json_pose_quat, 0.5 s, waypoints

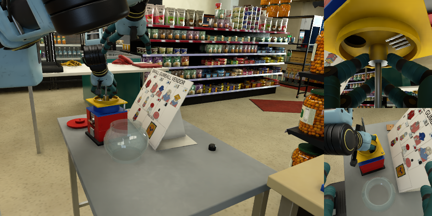R 364 -100 396, 16 73 -66, 98 -21 0, 112, tips 19 -70 129, 19 69 130, -19 69 130, -19 -70 129. L 369 142 195, 33 57 -76, -87 50 0, 17, tips 20 17 129, 19 -16 131, -19 -5 130, -19 4 130. Base. Camera 81 -807 432, 49 82 -30, 87 -50 3
{"right": {"position": [0.364, -0.100, 0.396], "rotation": [0.258, -0.710, -0.572, -0.321], "gripper": 0.112, "thumb": [0.019, -0.070, 0.129], "index": [0.019, 0.069, 0.130], "middle": [-0.019, 0.069, 0.130], "ring": [-0.019, -0.070, 0.129]}, "left": {"position": [0.369, 0.142, 0.195], "rotation": [0.302, -0.468, 0.812, 0.174], "gripper": 0.017, "thumb": [0.020, 0.017, 0.129], "index": [0.019, -0.016, 0.131], "middle": [-0.019, -0.005, 0.130], "ring": [-0.019, 0.004, 0.130]}, "base": [0.000, 0.000, 0.000]}

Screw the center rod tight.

{"right": {"position": [0.364, -0.099, 0.396], "rotation": [0.258, -0.710, -0.572, -0.320]}, "left": {"position": [0.373, 0.140, 0.195], "rotation": [0.333, -0.283, 0.893, 0.109], "gripper": 0.002, "thumb": [0.018, -0.009, 0.117], "index": [0.020, 0.024, 0.103], "middle": [-0.019, 0.032, 0.099], "ring": [-0.019, -0.034, 0.099]}}
